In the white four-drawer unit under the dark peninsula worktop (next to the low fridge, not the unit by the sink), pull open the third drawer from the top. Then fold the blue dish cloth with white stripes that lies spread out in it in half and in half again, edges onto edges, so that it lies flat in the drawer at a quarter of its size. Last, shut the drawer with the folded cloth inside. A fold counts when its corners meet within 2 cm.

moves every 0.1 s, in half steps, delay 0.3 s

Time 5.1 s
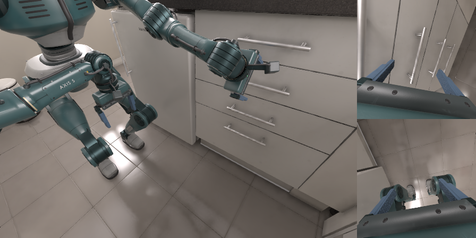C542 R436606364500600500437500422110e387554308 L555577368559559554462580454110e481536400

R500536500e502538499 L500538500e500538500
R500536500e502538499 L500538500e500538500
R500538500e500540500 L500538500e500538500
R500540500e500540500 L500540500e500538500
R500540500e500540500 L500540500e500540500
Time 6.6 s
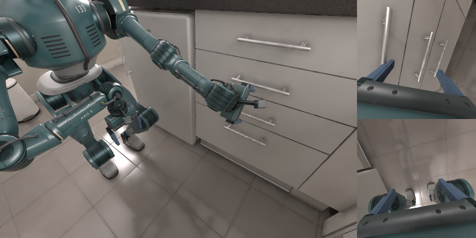C542 R436630364500600500437500422110e387578308 L555600368560559554462580454110e481561400

R522492485506502490460 L501508502499500498460
R538486473512504483460 L502516504499502498460
R552480464516506477460 L502520504499502498460
R562476457518508472460 L503524505499502498460
R565474456519508471460 L501526506497504499460
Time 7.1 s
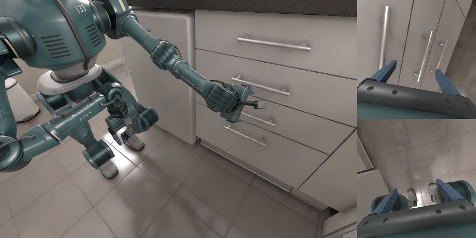C542 R439629362505600503436506423091e384577305 L555602368560559554463580454091e481562401

R566474453519508471468 L501528506497504499465
R568474452519508471500e470488483 L503528505
R566474453518510469500e473490486 L503526505499502498500
R566474453518510469500 L503526507
R563478457521508470500 L511530515499502498500
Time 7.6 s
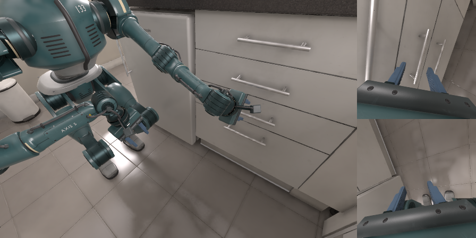C542 R456622350531593519436535431046e375574300 L556608369562559551462580453046e481566404

R562480457521508470500 L519532522
R558484459518508469500 L524536531
R556486460518508469500 L527534534
R555488458521510470500 L526532532
R555486458521510470500 L521526525
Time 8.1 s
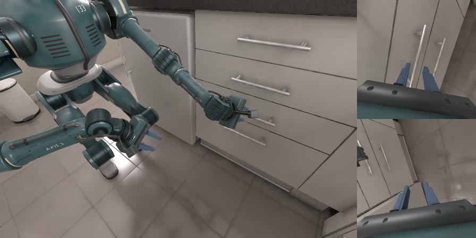C542 R473616337557576531445563445036e371575299 L559616374564559550463580453033e481569406

R555484458518508469500 L514518515
R554484461518508469500 L509510509498502501467
R554486459519508471500
R554484459519508471500 L503502501500500500500
R551486467516508473500
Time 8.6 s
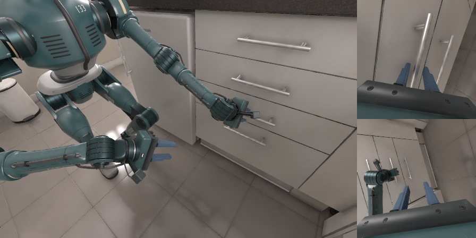C542 R488612326578551537463585463036e372581304 L564623380564559550463580453033e482569408

R546494480514508478500 L499502498
R541500503509504487500 L496502497
R534506521504502494500 L496502495
R532508529 L490502487498500501500
R528512531 L481502478496500502500
